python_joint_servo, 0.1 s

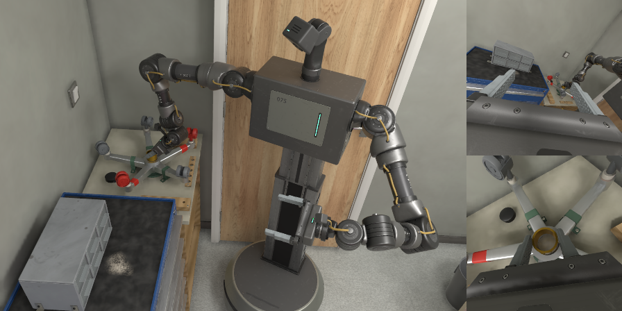R joints 14 88 -100 115 3 -71 -9, 114 -673 112, 7 -70 -71, -99 -10 0, 49. L joints 45 38 -29 109 -53 21 -103, 518 86 482, 7 -100 -7, -97 -8 23, 110. Torso joints 927. Base. Camera 1289 293 1360, -70 -32 -64, -45 89 4
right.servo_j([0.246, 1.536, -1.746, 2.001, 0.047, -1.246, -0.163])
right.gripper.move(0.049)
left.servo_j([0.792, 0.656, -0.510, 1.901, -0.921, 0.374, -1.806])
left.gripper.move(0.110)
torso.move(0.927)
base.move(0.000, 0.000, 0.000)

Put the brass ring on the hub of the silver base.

right.servo_j([0.239, 1.505, -1.748, 1.964, 0.052, -1.241, -0.158])
right.gripper.move(0.039)
